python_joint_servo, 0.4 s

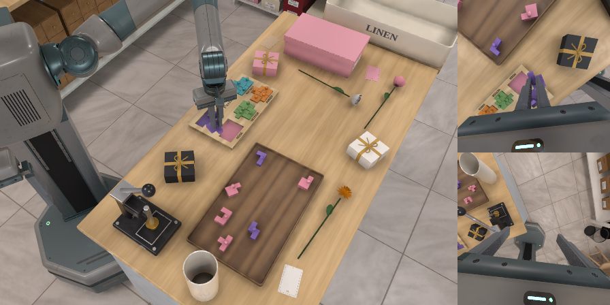R joints 119 15 -85 93 -61 100 -99, 520 2 402, 0 0 -100, 0 -100 0, 128. L joints 48 114 -61 129 95 -72 13, 289 575 129, 0 1 -100, -10 -100 -1, 12. Torso joints 766. Base. Camera 1048 244 1142, -51 25 -82, 45 89 0
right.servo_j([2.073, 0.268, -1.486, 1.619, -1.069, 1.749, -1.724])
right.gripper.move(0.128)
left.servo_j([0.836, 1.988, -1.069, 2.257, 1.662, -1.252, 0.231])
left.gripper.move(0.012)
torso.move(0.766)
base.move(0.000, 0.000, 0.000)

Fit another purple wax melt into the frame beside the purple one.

right.servo_j([2.071, 0.267, -1.488, 1.617, -1.071, 1.749, -1.726])
left.servo_j([0.883, 2.215, -1.354, 2.384, 1.594, -1.040, 0.369])
left.gripper.move(0.007)
